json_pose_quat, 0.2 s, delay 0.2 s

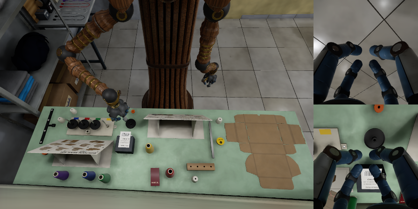R 460 -307 919, 0 0 -100, 70 71 0, 29, tips 0 -24 178, 24 0 179, 0 24 178, -24 0 178. L -177 441 425, 0 0 -100, 0 -100 0, 29, tips 0 24 178, 25 0 179, 0 -25 179, -25 0 179. Base. Camera 908 17 1975, -46 -7 -89, -6 100 -5
{"right": {"position": [0.460, -0.307, 0.919], "rotation": [0.001, -0.379, -0.925, 0.001], "gripper": 0.029, "thumb": [0.000, -0.024, 0.178], "index": [0.024, 0.000, 0.179], "middle": [0.000, 0.024, 0.178], "ring": [-0.024, 0.000, 0.178]}, "left": {"position": [-0.177, 0.441, 0.425], "rotation": [0.000, 1.000, 0.000, -0.001], "gripper": 0.029, "thumb": [0.000, 0.024, 0.178], "index": [0.025, 0.000, 0.179], "middle": [0.000, -0.025, 0.179], "ring": [-0.025, 0.000, 0.179]}, "base": [0.000, 0.000, 0.000]}

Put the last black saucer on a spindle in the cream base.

{"right": {"position": [0.456, -0.275, 0.912], "rotation": [0.001, -0.379, -0.925, 0.000]}, "left": {"position": [-0.178, 0.441, 0.426], "gripper": 0.030, "thumb": [0.000, 0.025, 0.178]}}
